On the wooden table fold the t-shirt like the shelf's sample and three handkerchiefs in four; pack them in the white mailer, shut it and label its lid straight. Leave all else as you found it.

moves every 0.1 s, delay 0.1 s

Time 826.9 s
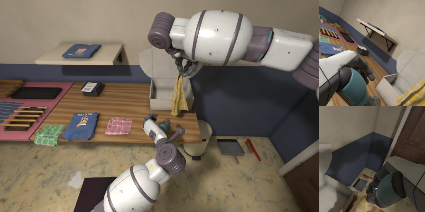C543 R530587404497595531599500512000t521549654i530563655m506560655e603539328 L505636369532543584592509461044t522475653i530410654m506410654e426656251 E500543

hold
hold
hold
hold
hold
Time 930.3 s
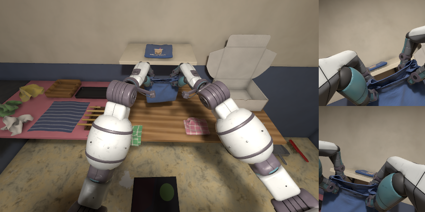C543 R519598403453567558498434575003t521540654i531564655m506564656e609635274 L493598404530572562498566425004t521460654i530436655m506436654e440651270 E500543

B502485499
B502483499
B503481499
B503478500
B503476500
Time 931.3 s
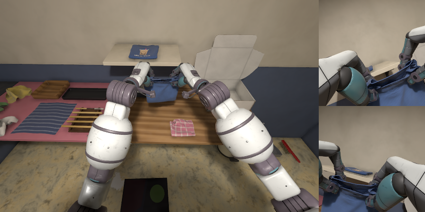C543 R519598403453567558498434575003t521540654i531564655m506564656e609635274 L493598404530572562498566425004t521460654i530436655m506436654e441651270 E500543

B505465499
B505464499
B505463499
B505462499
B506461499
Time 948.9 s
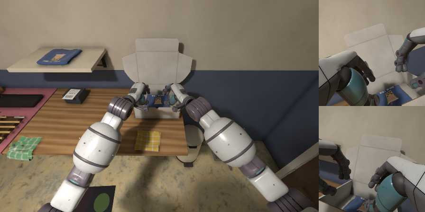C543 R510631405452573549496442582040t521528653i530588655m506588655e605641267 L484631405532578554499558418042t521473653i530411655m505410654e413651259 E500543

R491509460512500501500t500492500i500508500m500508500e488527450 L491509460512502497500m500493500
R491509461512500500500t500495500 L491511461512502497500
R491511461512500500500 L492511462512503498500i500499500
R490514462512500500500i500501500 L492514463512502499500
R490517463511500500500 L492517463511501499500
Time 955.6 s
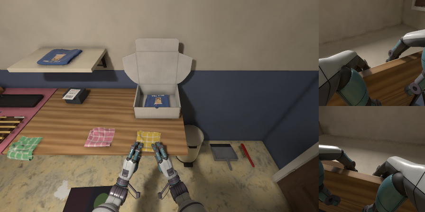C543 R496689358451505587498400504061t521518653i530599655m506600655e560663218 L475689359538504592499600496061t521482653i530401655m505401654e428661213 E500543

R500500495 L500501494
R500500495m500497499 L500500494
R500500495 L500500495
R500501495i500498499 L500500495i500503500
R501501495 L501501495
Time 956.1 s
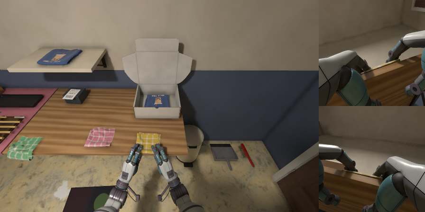C543 R496689356451505587498400504061t521518653i530599655m506599654e560663216 L475689356538504593499600496061t521482653i530401655m506401655e428661210 E500543

R501501495m500497500 L501501494m500502500
R500501495i500498500 L500501494
R500500495 L500501494m500503500
R500500495m500496499 L500501494
R500501495 L500501494i500503500m499503499
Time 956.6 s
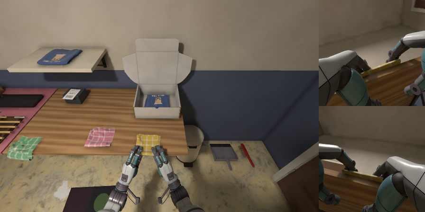C543 R496689353451505587498400504061t521518653i530599654m506599655e561663213 L475689353538504593499600496061t521482653i530401655m506401655e428661207 E500543

R500501495 L500501495
R500501495 L500501495i500504500
R500501495i500497500m501496499 L500501494m500503499
R500501496 L500501495
R500501497i500498501 L500501496i500503499
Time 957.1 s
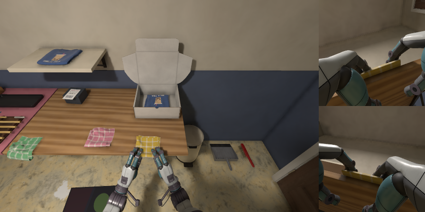C543 R496689350451505587498400504060t521518653i530598654m506599654e561663211 L475689350538504593499600496060t521482653i530402655m505402654e427660205 E500543

hold
Rm500496500
hold
Lm501503500
R500501500t500502500i500496499m500498499 Lt500498500i500503500
R500501498t500505500i500493499m500499500 L501502498499500501500t500495500i500505500m500505500
R501501496499499500500i500494499m499500500 L501502496m500505500
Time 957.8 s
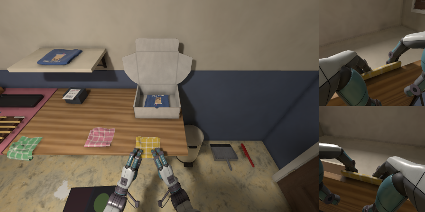C543 R496689350451505587498400504060t521518653i530598655m506599655e561663211 L475689349538504593499600496059t521482653i530402654m506402655e427660204 E500543

R501499494t500504500i500499500 L501500494t500496500i500501500m500501500
R500497494t500504500m500499500 L500497494t500496500i499500500e491498495
R500493493t500504500 L500493493i500499500
R500489492 L499490492t500497500i500499500
R500490491t500503500 L500491492t500497500i501500500
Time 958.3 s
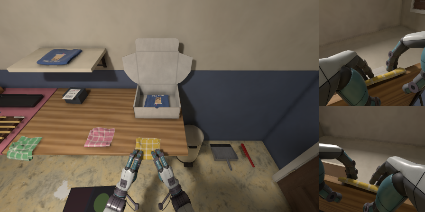C543 R497686346451506587497400505052t521525653i530597655m506598655e563662205 L475686345538506593498600495053t522475653i530402655m506403655e424659199 E500543

R500493492t500503500 L501493493
R500496495t500503500 L501495495t500497500
R500496498t500503500 L500497497
R500497499t500503500 L499497500t500498500
R500498500t500503500 L500497500t500498500i499500500
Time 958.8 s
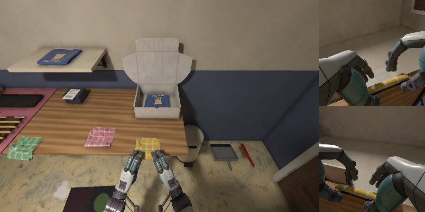C543 R496683343451505587498400505048t522529653i530597655m506598655e564662202 L475683343538505593498600495049t522472653i530402655m506403655e424658197 E500543

R500498500t500503500 L500497500t500498500
R500498500t500503500 Lt500498500
R500498500t500503500 L500499500t500498500
R500498500 L500499500t499498500
R500498500t499503500 L500498500t499498500
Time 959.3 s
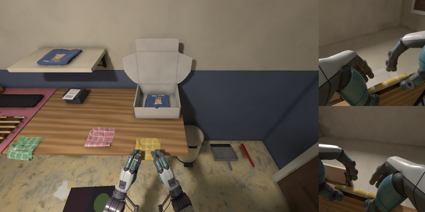C543 R496682343451505587498400505044t522533653i530597655m506598655e564662202 L475682343538505593498600495047t522469653i529402654m506403655e423658196 E500543

R501498500 L500498500t500498500
Rt500503500 L500498500t500498500
R500499500 L500498500t500498500
R499498499t500502500 L500498500t500498500
Rt500502500 L500498500t500498500
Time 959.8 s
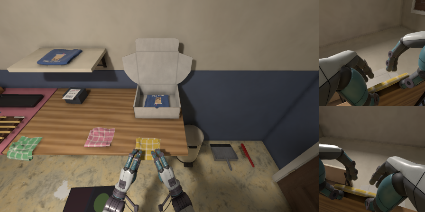C543 R496681343451505587498400505041t522537653i530597655m506598655e565661202 L475681343538505593498600495044t521466653i529402654m506403655e423658196 E500543

R500498500t500502500 L500498500t500498500
R501497500t500502500 L500497500t500498500
R500495500t500502500 L500494500
R500494500t500502500 L500493499
R500495500t500502500 L500496499t500499500
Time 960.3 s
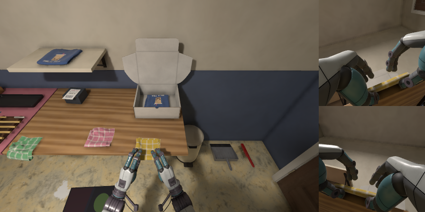C543 R496679343451505587498400505038t522540653i530597655m506598655e565661201 L475679343538505593498600495041t522464653i529402654m506403655e423658195 E500543

Rt500502500
Rt499502500 Lt500499500
Rt499502500
Rt500502500 Lt499499500
Rt500503500
Lt500501500i500502500m500501500
Rt500503500 Lt501497499i500505500m500503499
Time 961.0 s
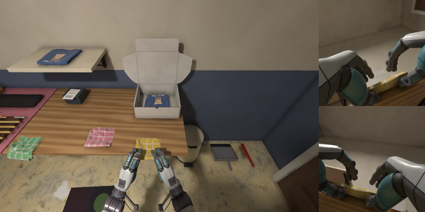C543 R496678343451505587498400505033t521544653i530597655m506598655e565661201 L475678343538505593498600495040t521463653i529402655m506403655e423658195 E500543

Lt500500501i500503500m500503500
Rt500503500 Lt500499500i500505500m500505500
Li500505500m500505500
Rt500503500 Lt500497500m500505500
Rt500503500 Lt500498500i500505500m500505500
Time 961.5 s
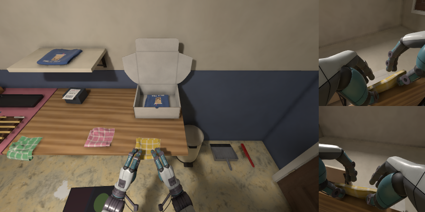C543 R496678343451505587498400505030t522547653i530597655m506598655e565661201 L475678343538505593498600495032t522461653i529409655m506409654e423658195 E500543

Li500505500m500505500
Rt500503500 Lt500497500i500505500m500505500
Rt500503500 Li500505500m500505500
Li500505500m500505500
Rt500504500 Lt500497500i501505500m500505500
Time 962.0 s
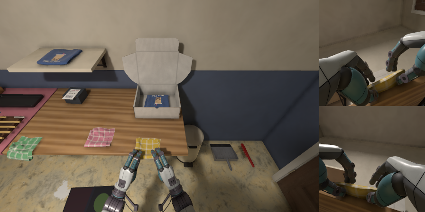C543 R496678343451505587498400505026t522551653i530597655m506598655e565661201 L475678343538505593498600495021t522458653i529417655m506417654e423658195 E500543

Rt500502500i500498500m500499500 Lt499497500i501505500m500505500
Rt500506498i500495499m500497499 Lt499497500i500505500m500505500
Rt499502500i500496500m500496500 Lt500496500i500505500m500505500
Ri500495500m500495500 Lt500496500i500505500m500505500
Ri500496500m500495500 Lt500496500i500505500m500505500
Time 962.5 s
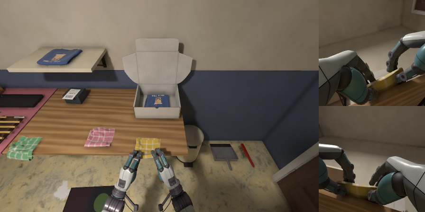C543 R496678343451505587498400505018t521555653i530592655m506595655e565661201 L475678343538505593498600495008t521453653i530424655m506424655e423658195 E500543

Ri500495500m500495500 Lt500496500i500505500m500505500
Ri500495500m500495500 Lt500496500i500505500m500505500
Ri500495500m500495500 Lt500496500i500505500m500505500
Ri500495500m500495500 Lt500495500i500506500m500505500
Ri500495500m500495500 Li500507500m500506500
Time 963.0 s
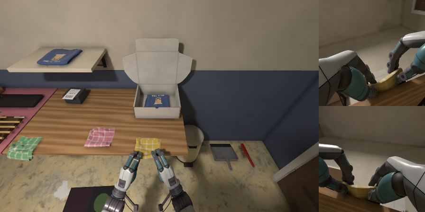C543 R496678343451505587498400505011t521555654i530585655m506588655e565661201 L475678343538505593498600495000t521450654i530429655m506431655e423658195 E500543

Ri500495500m500495500 Lt500497499i500508499m500506499
Ri500495500m500495500 Lt500498499i500504499m500507499
Ri500495500m500495500 Lt500492497i499507497m500503498
Ri500495500m500495500 Lt501485496i499510497m500503498
Ri500495500m500495500 Lt501480494i499513496m501504497
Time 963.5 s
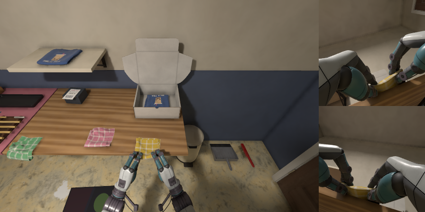C543 R496678343451505587498400505003t521555654i530577655m506579655e565661201 L475678343538505593498600495000t521451654i530432656m506434655e423658195 E500543

Ri500495500m500495500 Lt502479493i499514495m501506497
Ri500494500m500495500
Ri500493500m500494500
Ri500493499m500494499
Ri500491499m500494499
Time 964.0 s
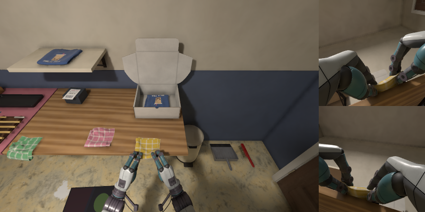C543 R496678343451505587498400505001t521552654i530573656m506574655e565661201 L475678343538505593498600495000t521450654i529432656m506434655e423658195 E500543

Ri500494499m500493499
Ri500496499
Rm500493499
Rm500493499
Rt501506498i500495499m500498499
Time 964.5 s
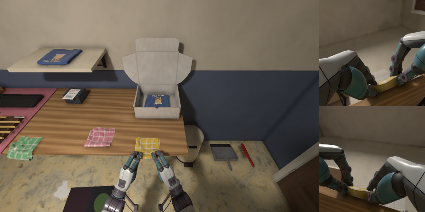C543 R496678343451505587498400505000t521549655i530571656m506568656e565661201 L475678343538505593498600495000t521450654i529432656m506434655e423658195 E500543

Rt501512496i499491497m500496497
Rt502518494i499488496m500495497
Rt502522493i499487495m501493497
hold
hold
Rm500492496
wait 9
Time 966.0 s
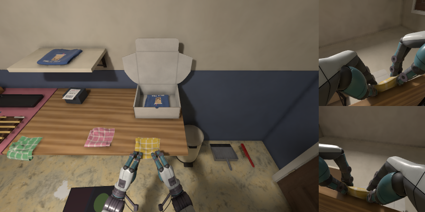C543 R496678343451505587498400505000t520550655i530569656m505569656e565661201 L475678343538505593498600495000t521450654i529432656m506434655e423658195 E500543

R500494502497500500500 L500494502496501500500
R500488504493501500500 L499487504493501500500
R500479507489501499500 L499479507488500500500
R499475509485501499500 L500475509485500500500
R500472511485500500500 L500472511485500500500
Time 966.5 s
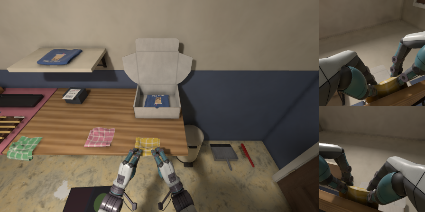C543 R496673346451516586497401517000t520550655i530569656m505569656e567661198 L475673345538517591498598482000t521450654i529432656m506434655e420656192 E500543

R500474513486500500500 L499473513487500500500
R501475516487500500500 L499474516487499500500
R500475518488500500500 L500475518487499500500
R500475518488501500500 L500475518488500500500
R501476518488501500500 L500476519488500500500
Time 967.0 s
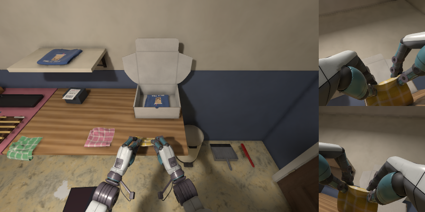C543 R496659354451538579497409542000t520550655i530569655m505569656e571660199 L475659354538541583498590457000t521450654i529432656m506434655e415655192 E500543

R501477519488500500500 L500477519488500499500
R501477520489500500500 L501477519489499500500
R501478520489500500500 L501477520489499500500
R501478520489500500500 L501478520489500500500
R502477520490500499500 L501478520490500500500
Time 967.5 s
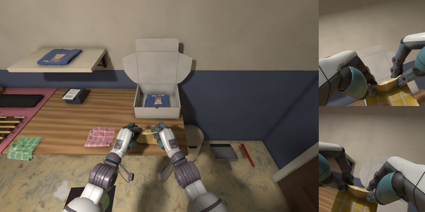C543 R497648364451554569497420560000t520550655i530569655m505569655e574661211 L476648364539557573498579439000t521450654i529432656m506434655e414657203 E500543

R502478520490500499500 L501478521490500500500
R503479520490500500500 L502478521490500500500
R504479521491500500500 L503478521492500500500
R504480521494500500500 L504480520494499500500
R504480521496500500500 L504481521495499500500
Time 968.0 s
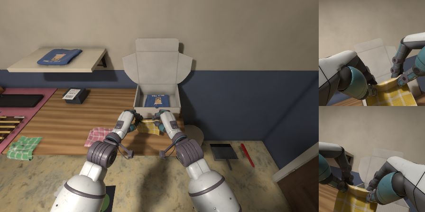C543 R498638374452564559497431572000t521550655i530569655m505568655e577661228 L477638374539567563498569427000t521450654i529432656m506434655e416659221 E500543

R505481521496500500500 L504480521496500500500
R505480521496500500500 L505480521497500500500
R505481521496500499500 L505481521497500500500
R506481521496500500500 L505481521496500500500
R506481522497501500500 L505481521496500500500
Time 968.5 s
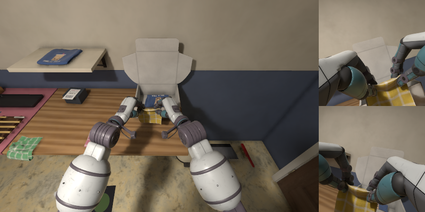C543 R500629384452568555496436577000t521550655i530569655m505568655e578659242 L480629384538571559498564423000t521450654i529432656m506434655e418658235 E500543

R506482522497501500500e505490531 L505482521496500500500
R506483522496500500500e506489531 L505484522496500500500
R506485523496500500500e505489531 L506484523497500500500
R505488524497500500500e502490528 L506488524497500500500
R506491524498500500500 L505490525
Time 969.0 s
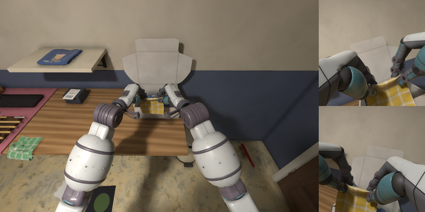C543 R503621396452572551497441581000t521550655i530569655m505568655e580654258 L483620395538575554498559419000t521450654i529432656m506434655e421655253 E500543

R506491525499500500500 L505492526499500500500
R506495526498500500500 L505495526498500500500
R506495527 L506496527
R506496528499500500500 L506496527499499499500
R506498527499500500500 L506497527499499499500e499487526
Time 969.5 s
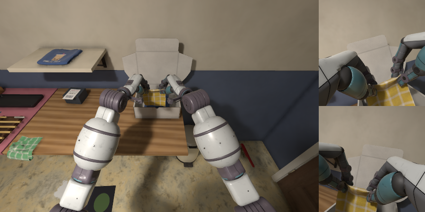C543 R506617411452573548497444583000t521550655i530569655m505568655e582647273 L486617411539577551498556417000t521450654i529432656m506434655e426650270 E500543

R506497526499500500500 L506496526498500500500e488483527
R505497522499500500500 L503497522e490485522
R503498516 L502498516e499491514
R502499508 L501500508e501497506
R501499502500501500500
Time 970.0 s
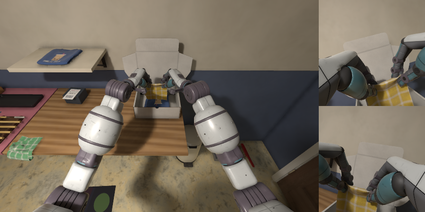C543 R509617420451574547497445584000t521550655i530569655m505568655e582642281 L488616420539578549498554416000t521450654i529432656m506434655e424644279 E500543

hold
hold
hold
hold
hold
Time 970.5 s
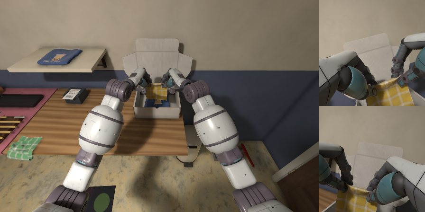C543 R509616421452574547497445584000t521550655i530569655m505568655e582642281 L488616420539578550498555416000t521450654i529432656m506434655e424644279 E500543

hold
hold
hold
hold
hold
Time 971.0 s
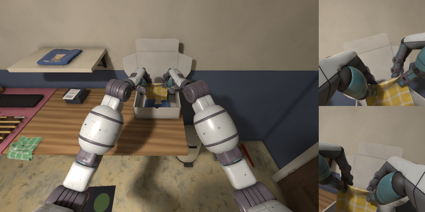C543 R509616421452574547497445584000t521550655i530569655m505568655e582642281 L488616421539578550498555416000t521450654i529432656m506434655e424644279 E500543

hold
hold
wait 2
R501500504 L501501504
R501501509500500499500 L501502509
R502503515501500499500 L502503515
